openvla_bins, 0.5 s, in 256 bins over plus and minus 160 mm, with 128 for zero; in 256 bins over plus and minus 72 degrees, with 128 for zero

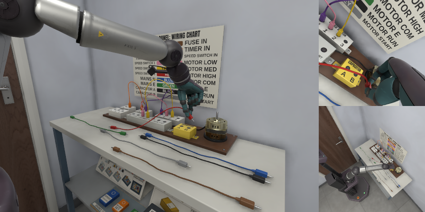R 111 26 599, 11 98 16, 61 -20 77, 1, tips 15 35 124, 16 58 125, 7 45 63, -10 43 56, -22 41 51. Base. Camera 302, 0 -97 -25

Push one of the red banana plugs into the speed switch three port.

119 95 210 162 118 169 1 128 128 128 128 128 128 128 128 128 128 128 128 128 128 128 128 128 128
